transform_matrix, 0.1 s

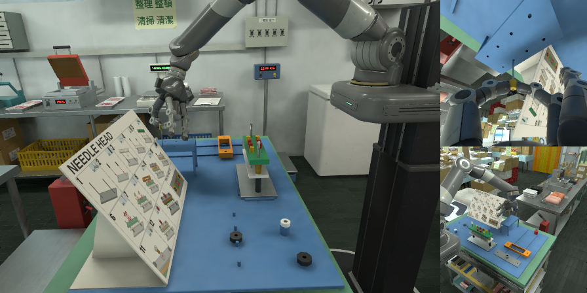R 751 -2 192, 33 33 -89, -71 70 0, 9, tips 0 -18 158, 30 101 174, 0 14 160, -30 103 173. Base. Camera 541 902 458, 1 -94 -35, -100 0 -3
matrix: -0.618 -0.715 0.328 0.751 -0.634 0.699 0.330 -0.002 -0.465 -0.004 -0.885 0.192; gripper: 0.009; thumb: 0.000 -0.018 0.158; index: 0.030 0.101 0.174; middle: 0.000 0.014 0.160; ring: -0.030 0.103 0.173
base: 0.000 0.000 0.000

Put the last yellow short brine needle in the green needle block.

matrix: -0.572 -0.762 0.304 0.741 -0.676 0.648 0.352 0.002 -0.465 -0.004 -0.885 0.231; gripper: 0.000; thumb: 0.000 -0.015 0.157; index: 0.030 0.101 0.173; middle: 0.000 0.010 0.158; ring: -0.030 0.102 0.173
